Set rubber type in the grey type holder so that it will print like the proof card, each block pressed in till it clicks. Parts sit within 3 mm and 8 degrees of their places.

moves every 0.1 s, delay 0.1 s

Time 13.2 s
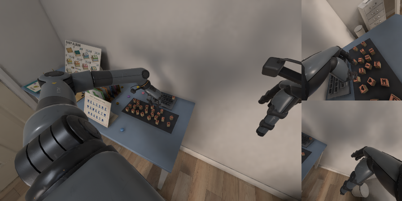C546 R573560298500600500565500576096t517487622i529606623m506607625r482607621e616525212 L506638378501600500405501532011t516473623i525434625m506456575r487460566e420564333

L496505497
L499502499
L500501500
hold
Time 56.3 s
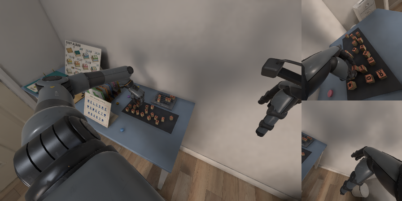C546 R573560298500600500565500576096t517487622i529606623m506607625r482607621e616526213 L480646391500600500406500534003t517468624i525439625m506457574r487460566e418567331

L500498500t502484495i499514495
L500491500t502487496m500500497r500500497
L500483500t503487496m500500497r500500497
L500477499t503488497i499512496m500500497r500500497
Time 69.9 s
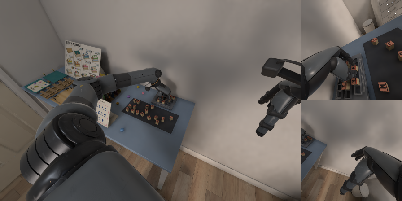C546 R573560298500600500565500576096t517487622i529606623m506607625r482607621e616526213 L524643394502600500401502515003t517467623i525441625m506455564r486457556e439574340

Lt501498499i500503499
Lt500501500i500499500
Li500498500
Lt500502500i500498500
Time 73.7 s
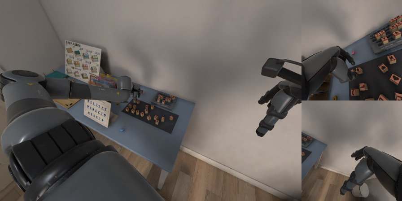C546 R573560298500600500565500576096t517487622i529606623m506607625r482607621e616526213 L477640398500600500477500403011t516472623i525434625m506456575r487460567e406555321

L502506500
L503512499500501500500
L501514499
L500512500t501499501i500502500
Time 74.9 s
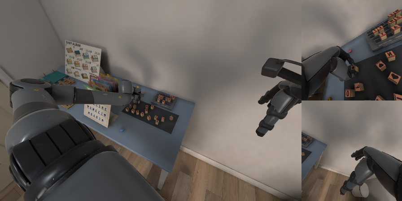C546 R573560298500600500565500576096t517487622i529606623m506607625r482607621e616526212 L478644398500600500477500403001t515466623i525441624m506456572r487459564e407561321

L499476500m500500497r500500497
L502474500i499512496m500500497r500500497
L516481501500499500500t503489497i499511496m500500497r500500497
L533489503500497500500m500500497
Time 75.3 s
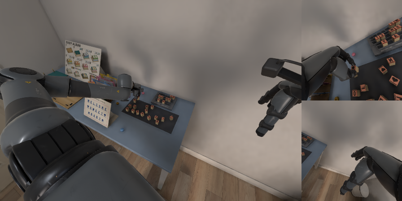C546 R573560298500600500565500576096t517487622i529606623m506607625r482607621e616526213 L481635398500600500477500403001t516466623i525440625m506456568r487459560e407554322

L549495505500497500500t503490497i499510496m500500497r500499498
L558499506500497501500i499510497m500500497r500499498
L555502505500497501500t503491498i499509497
L544503503500497500500i499510497m500499498r500499499
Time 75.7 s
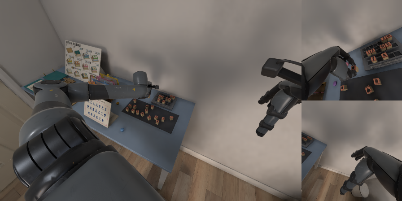C546 R573560298500600500565500576096t517487622i529606623m506607625r482607621e616526212 L503634400500600500482500402002t516466623i525440625m506456564r487458557e420573330

L526504501i499509497
L512505500t503492498r500499499
L504504500t503493498i499507497
L501503501t503494498i500506498e501498502
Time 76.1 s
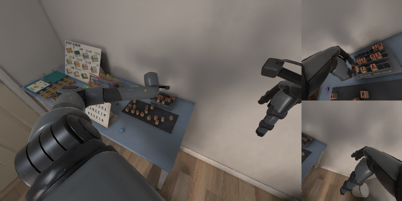C546 R573560298500600500565500576096t517487622i529606623m506607625r482607621e616526213 L510636400500600500484500401003t517467624i525440625m506455563r486457556e426579332

Lt502495498m500500501r500500501e499497501
Lt502492498i499508498
Lt502490497i499511496
Lt502488497i499512496
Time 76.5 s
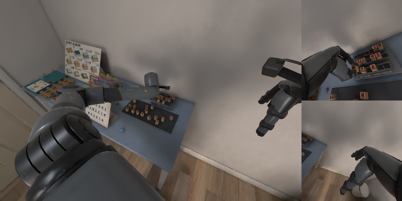C546 R573560298500600500565500576096t517487622i529606623m506607625r482607621e616526213 L510636401500600500484500401003t517467623i525440625m506455564r486457557e426578332

Li499511496
Lt502489497m500500499r500500499
Lt502490497i499510496
L499501499502501499500t502491498i499509497
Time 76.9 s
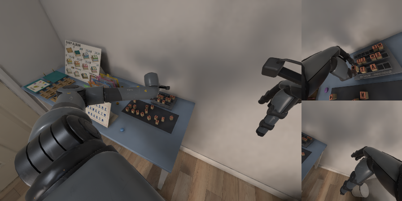C546 R573560298500600500565500576096t517487622i529606623m506607625r482607621e616526213 L510636401500600500484500401003t517467623i525440625m506455563r486457556e426578332

L498504498504502497500t502492498i499508497
L498508498503502498500
L499511499501501499500
L501511500
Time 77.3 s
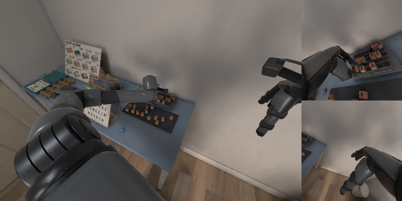C546 R573560298500600500565500576096t517487622i529606623m506607625r482607621e616526213 L510639400503600504482504402003t517467624i525440625m506455563r486457556e425579331

L501510500
L500508500
L499507499
hold
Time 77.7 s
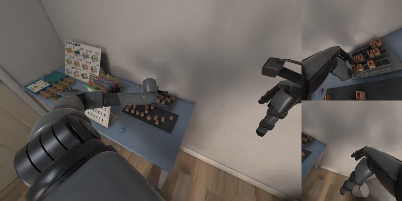C546 R573560298500600500565500576096t517487622i529606623m506607625r482607621e616526213 L510643400503600504482504402003t517467624i525440625m506455563r486457556e425581330

L500501500
Lt502491497i499509497
hold
Lt502493498i500507498
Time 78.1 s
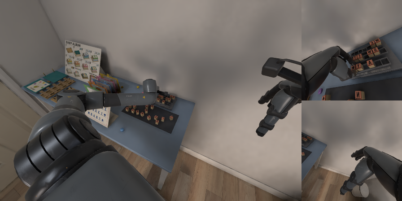C546 R573560298500600500565500576096t517487622i529606623m506607625r482607621e616526213 L510643400503600504482504402003t517467623i525440624m506455563r486457556e425581330

Lt501498500i500502500
Lt500501500i500499500
Lt500502500
Lt500502500i500499499
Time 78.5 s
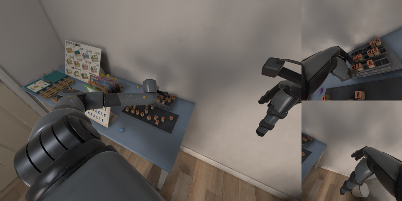C546 R573560298500600500565500576096t517487622i529606623m506607625r482607621e616526213 L510643400503600504482504402005t517468623i525439625m506455563r486457556e425581330

Lt500503500i500498500
Lt500503500i500496500
Lt500503500m500500501r500500501
Li500498500m500501505r500501505
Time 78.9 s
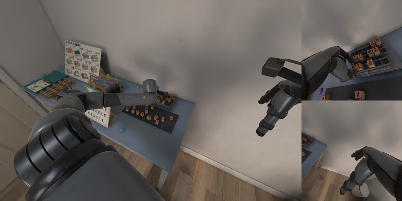C546 R573560298500600500565500576096t517487622i529606623m506607625r482607621e616526213 L510643400503600504482504402010t517472623i525435625m506455563r486457556e425581330

Lt500502500m500500506r500503506
Lt500501500m500500506r500502507
Lm500500506r500501505
L500499500m500501505r500500504
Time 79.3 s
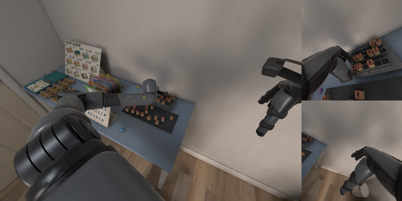C546 R573560298500600500565500576096t517487622i529606623m506607625r482607621e616526213 L510643400503600504482504402011t517473623i525435625m506456571r487460564e425581330

hold
L500498500m500500502
L500495500
L500490500
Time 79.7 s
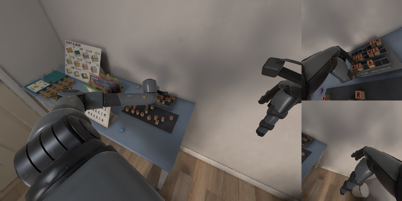C546 R573560298500600500565500576096t517487622i529606623m506607625r482607621e616526213 L510642400503600504482504402011t517473623i525435625m506456575r487460566e425581330

L499484499
L498481497500502500500
L494487491500509500500
L489495484499517501500
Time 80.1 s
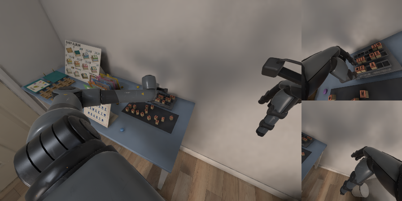C546 R573560298500600500565500576096t517487622i529606623m506607625r482607621e616526213 L509636398503600504476505403011t517473623i525435625m506456575r487460566e421576330

L482499477499526501500e472460490
L478499472499533501500
L477499470498535501500
L479500470498535501500
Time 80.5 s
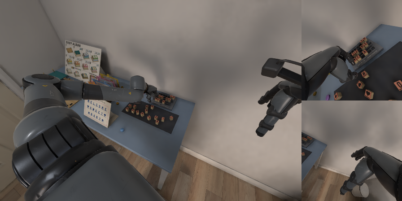C546 R573560298500600500565500576096t517487622i529606623m506607625r482607621e616526213 L500636387502600501436502423011t517473623i525435625m506456575r487460566e411556326

L482502474499530501500
L486505480499522501500
L490507487499513501500
L493507492
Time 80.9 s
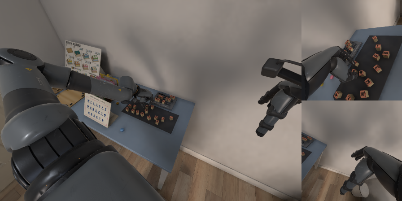C546 R573560298500600500565500576096t517487622i529606623m506607625r482607621e616526213 L494638378500600500414500450011t517473623i525435625m506456575r487460566e411541324

L496505495
L499503498
hold
hold
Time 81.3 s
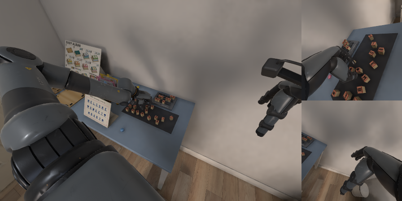C546 R573560298500600500565500576096t517487622i529606623m506607625r482607621e616526213 L493640377500600500413500450011t517473623i525435625m506456575r487460566e411541324

hold
hold
L501502500
L503504500500501500500
L503507500
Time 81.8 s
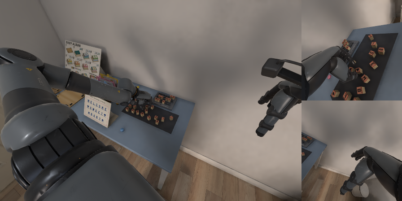C546 R573560298500600500565500576096t517487622i529606623m506607625r482607621e616526213 L494640377500600500413500450011t517473623i525435625m506456575r487460566e410543324

L501510500
L500512499
L500512499t500498500i500502500
L500508500t500495500i500504500
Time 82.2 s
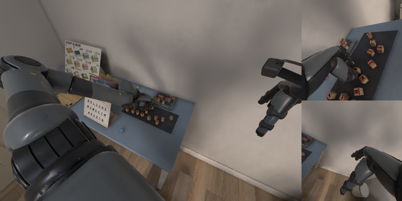C546 R573560298500600500565500576096t517487622i529606623m506607625r482607621e616526213 L494645377500600500413500451011t517473623i525435625m506456575r487460566e410548325

L499504500
Lt500496500i500504500
L499500500t500497499i500503499
Lt501487496i499513495m500500498r500500498
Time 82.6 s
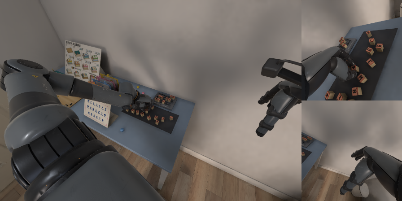C546 R573560298500600500565500576096t517487622i529606623m506607625r482607621e616526213 L494646377500600500413500451004t517468623i525439625m506456575r487460566e410549325

L499498500t502478491i498521490m500500497r500500497
L499491500t503477491i498522490m500500497
L500483500i498522490m500500497r500500497
L500477499t506478492i498523490m500500497r500500497
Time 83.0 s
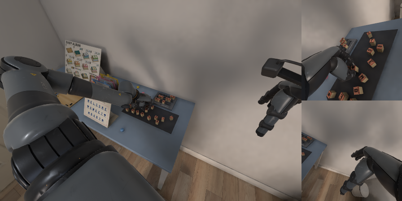C546 R573560298500600500565500576096t517487622i529606623m506607625r482607621e616526212 L494643377500600500413500451000t514465622i525441624m506456571r487460563e410545324

L503474500500498500500t507479492i498522490m500500497
L515479506500491500500t507480493i498520491m500500497r500500497
L531487513500482500500t507482494i498517493m500500497
L545494521500473500500t507484495i499515494m500500497r500499497
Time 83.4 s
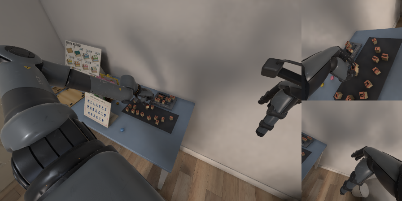C546 R573560298500600500565500576096t517487622i529606623m506607625r482607621e616526213 L500634379500600500421500439001t514466622i525441624m506456567r487460559e411546326

L554498526500468500500t507486496i499514495m500500497e527582520
L560500527500465500500t506487496i499513495m500500497e550579524
L562500526501464501500t505488496i499512495m500499498r500499499e567565524
L555501520501469501500t503489496i499511495
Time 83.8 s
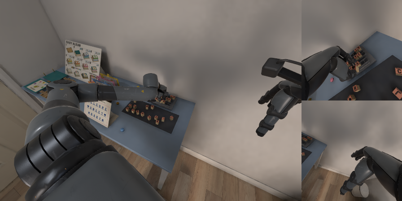C546 R573560298500600500565500576096t517487622i529606623m506607625r482607621e616526212 L524633391500600499461499408002t517466623i525440624m506456564r487459557e430578334

L543503515502476501500t503489497i499511496r500499499
L527505510502486500500t503487496i499513495r500499499
L514506505501495500500t504483494i499517493
L505505502
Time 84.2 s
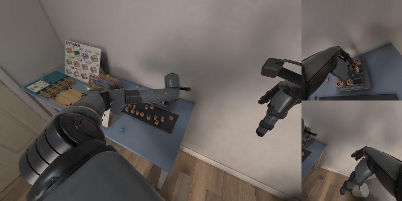C546 R573560298500600500565500576096t517487622i529606623m506607625r482607621e616526213 L537635396500600499484499401002t517466623i525441624m506455563r486457556e447586338

Lt504482494i499518493
L500501500
hold
Lt504483495i499517493
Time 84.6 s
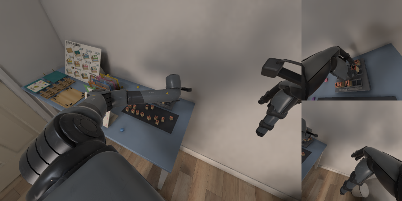C546 R573560298500600500565500576096t517487622i529606623m506607625r482607621e616526213 L537636396500600500483500401002t517466623i525441624m506455563r486457556e448587338

Lt504485495i499516494
Lt504486495i499514494
Lt504487496i499513495
Lt503489497i499512496
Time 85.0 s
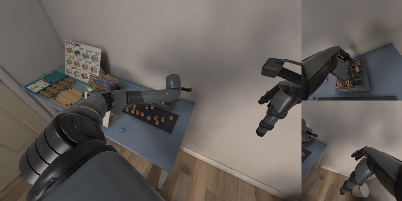C546 R573560298500600500565500576096t517487622i529606623m506607625r482607621e616526213 L537636396500600500483500401002t517466623i525441624m506455563r486457556e448587338

L499502500502498498500
L498505500504497497500
L499509499503498497500i499511496
L500511499t503490497i499510496
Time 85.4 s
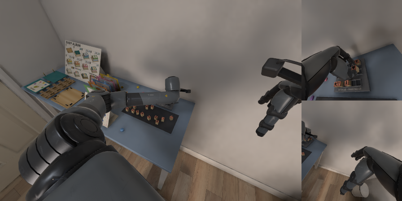C546 R573560298500600500565500576096t517487622i529606623m506607625r482607621e616526213 L537638396503600504486504401003t517467623i525441625m506455563r486457556e447588336

L500512500t503491497i499509496
L500510500i499509497
L500508500t503490497i499510496
L500506500t503486496i499514495
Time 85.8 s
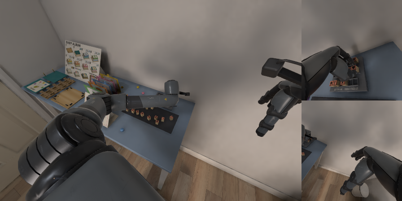C546 R573560298500600500565500576096t517487622i529606623m506607625r482607621e616526213 L537642396504600504486504401003t517467623i525440624m506455563r486457556e447590335

L500504500t503485495i499515494
L500501500t503484495i499515494
hold
hold
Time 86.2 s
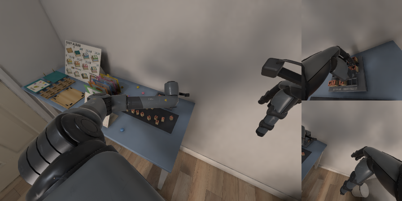C546 R573560298500600500565500576096t517487622i529606623m506607625r482607621e616526213 L537643396504600504486504401002t517466623i525441624m506455563r486457556e447590335

Lt502492498i499509497
Lt500499500i500501500
Lt500501500i500499500
Lt500501500i500498500
Lt500502500i500498500
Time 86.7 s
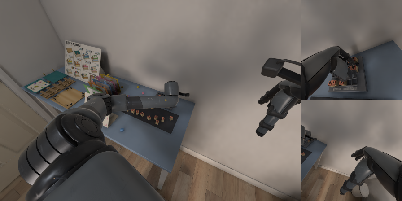C546 R573560298500600500565500576096t517487622i529606623m506607625r482607621e616526213 L537643396504600504486504401005t516468623i525439625m506455563r486457556e447590335

Lt500503500i500498500
Li500498500
Li500498500m500501504r500501503
Lt500502500m500501505r500502504
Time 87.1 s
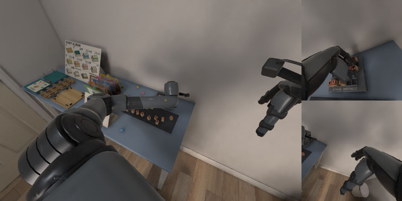C546 R573560298500600500565500576096t517487622i529606623m506607625r482607621e616526213 L537643396504600504486504401008t516471623i525437625m506455564r486457556e447590335

Lt501501500r500501504
hold
hold
Li500499500
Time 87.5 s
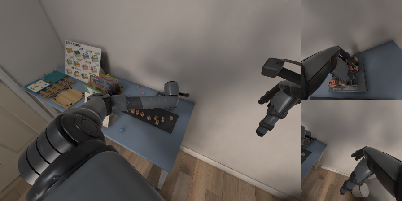C546 R573560298500600500565500576096t517487622i529606623m506607625r482607621e616526213 L537643396504600504486504401009t517472623i525436625m506456568r487459561e447590335

L500499500
L500497500
L500493500
L499488499t500501500m500500503r500501503
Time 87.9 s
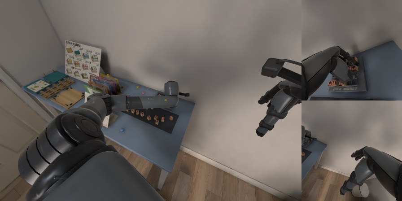C546 R573560298500600500565500576096t517487622i529606623m506607625r482607621e616526213 L537642396504600504486504401010t517472623i525435625m506456568r487459561e447590335

L499482499i500499500m500500505r500501504e497491505
L494483500500496501500m500500505r500501504
L484490501500487501500r500500503
L472498501499477500500m500500502r500500502
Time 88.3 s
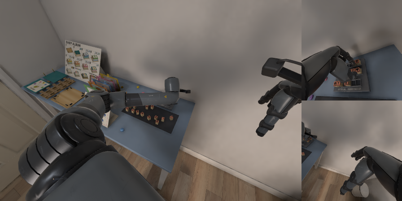C546 R573560298500600500565500576096t517487622i529606623m506607625r482607621e616526213 L535636396503600504491504400011t517473623i525434625m506456573r487460565e445587336

L461500502499469500500
L455500502499464501500r500500501
L454500502499462501500e498505496
L454500502499462501500
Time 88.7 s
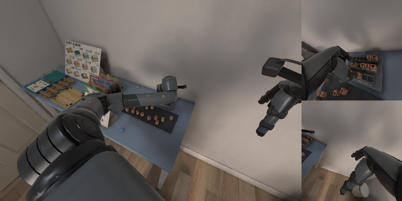C546 R573560298500600500565500576096t517487622i529606623m506607625r482607621e616526213 L518636397502600504538503407011t517473623i525434625m506456575r487460567e443590334

L454500502499462501500
L454501502498462501500
L453500502498462501500e501505497
L454501502498462501500e492484508
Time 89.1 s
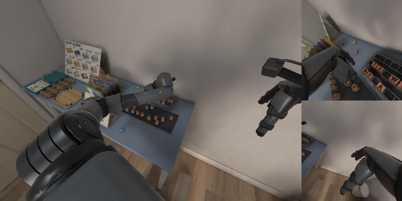C546 R573560298500600500565500576096t517487622i529606623m506607625r482607621e616526213 L498635398501600502582501442011t517473623i525434625m506456575r487460567e442593332

L453500503499462501500e484462517
L455500503499464501500e485461515
L462504502499470500500e490476507
L473506501499479500500e494490502
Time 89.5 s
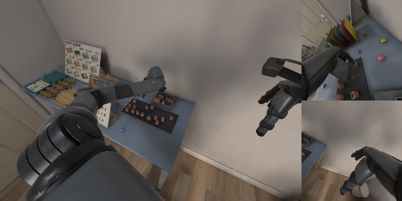C546 R573560298500600500565500576096t517487622i529606623m506607625r482607621e616526213 L479636399500600500600500492011t517473623i525434625m506456575r487460567e437580337

L484507500e496496500
L492505500500498500500
L496503500
L499502500
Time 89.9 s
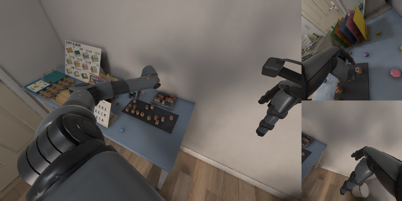C546 R573560298500600500565500576096t517487622i529606623m506607625r482607621e616526213 L473639399500600500600500505011t517473623i525434625m506456575r487460567e435579337

hold
hold
L500500500
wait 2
L499506499
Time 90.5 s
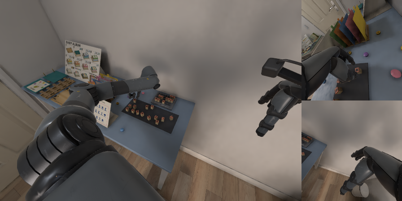C546 R573560298500600500565500576096t517487622i529606623m506607625r482607621e616526213 L473639399500600500600500505011t517473623i525434625m506456575r487460567e435579337

L499512499
L500514499
L500512500t500499500i500502500
L500508500t500496500i500504500
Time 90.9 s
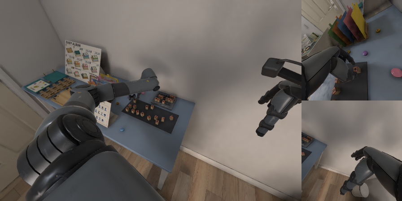C546 R573560298500600500565500576096t517487622i529606623m506607625r482607621e616526213 L473644399500600500600500505011t517473623i525434625m506456575r487460567e436581336

L500504500
Li500504500
Lt500497500i500504500
Lt500496499i499505498
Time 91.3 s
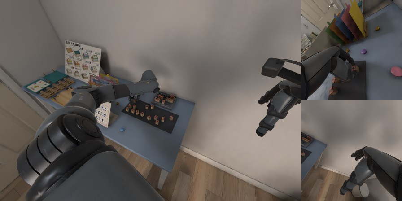C546 R573560298500600500565500576096t517487622i529606623m506607625r482607621e616526213 L472646399500600500600500505005t517469623i525438625m506456575r487460567e436582336

L500498500t502484495i499516494m500500497r500500497
L500491500t503474490i498525488
L500483500i498523489m500500497r500500497
L500477500m500500497r500500497
